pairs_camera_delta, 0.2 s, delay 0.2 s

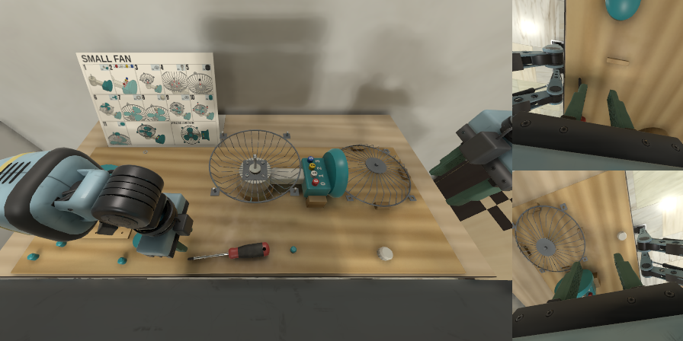R 350 25 333, -1 57 82, -7 82 -57, 52. L -169 159 430, 4 58 81, 6 -81 58, 34. Base. Head 0 55. Camera 514, 0 -58 -82

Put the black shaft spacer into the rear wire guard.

R: position x=+0 y=+0 z=+0 | L: position x=-109 y=-12 z=+9 rotation rx=-0.1 ry=+5.0 rz=+8.4 | base forward=+0 left=+0 turn_left=+0.0
